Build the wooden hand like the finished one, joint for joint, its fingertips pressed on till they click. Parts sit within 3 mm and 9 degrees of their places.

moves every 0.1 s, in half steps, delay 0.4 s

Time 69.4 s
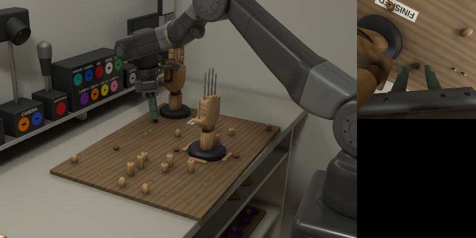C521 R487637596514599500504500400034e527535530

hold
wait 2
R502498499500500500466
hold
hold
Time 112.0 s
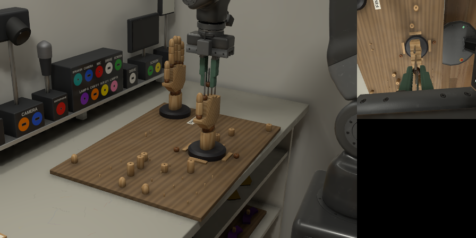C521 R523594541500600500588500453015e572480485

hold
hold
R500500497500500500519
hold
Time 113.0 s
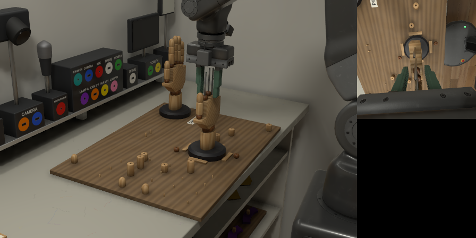C521 R523597541500600500588500453034e570480486

R502452499
R503432498
R508428497500506500500
R509438498500516500500
R512450496500526500500
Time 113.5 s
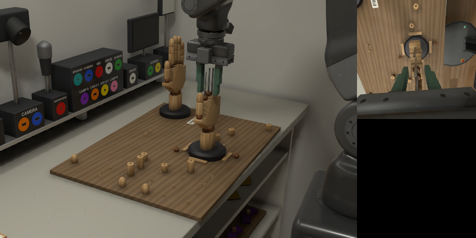C521 R524593541500600500588500453034e573479484

R519458495500534500500
R528470494500536500500
R537490492500536500500
R540510493500536500500
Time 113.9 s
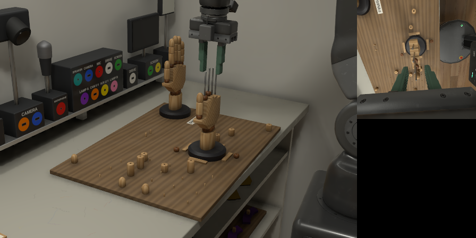C521 R525579541500600500584500446034e580477479

R535524493500536500500
R530534493500536500500
R528538494500534500500
R524540495500534500500
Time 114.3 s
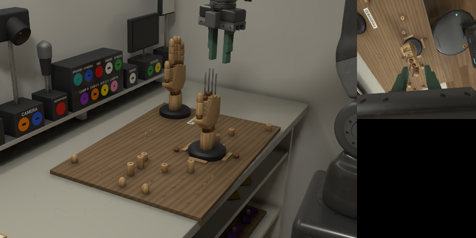C521 R532575540500600500566500425034e586476475

R519542495500536500500
R515544496500536500500
R513544498500536500500
R513544498500536500500
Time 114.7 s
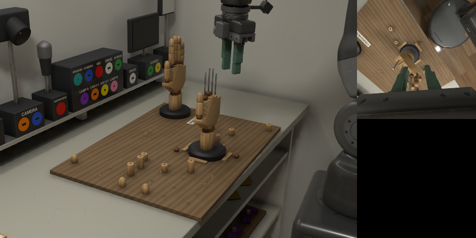C521 R538582539499600500543500410034e586476476

R510544497500534500500
R509544498500534500500
R508546497500536500500
R508546497500534500500
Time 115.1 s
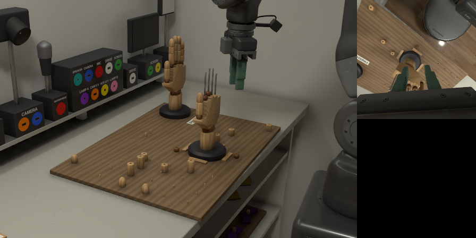C521 R541592538500600500516500401034e583476479

R508548497500528500500
R506560498500518500500
R506578498
R504586499
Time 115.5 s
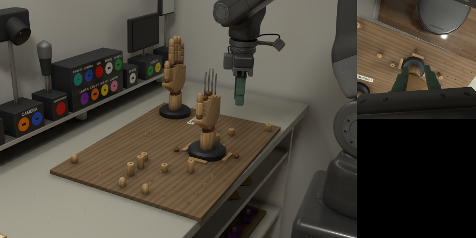C521 R543603538500600500489500401034e578478484

R503586498
R502572499
R502550499
R502528499
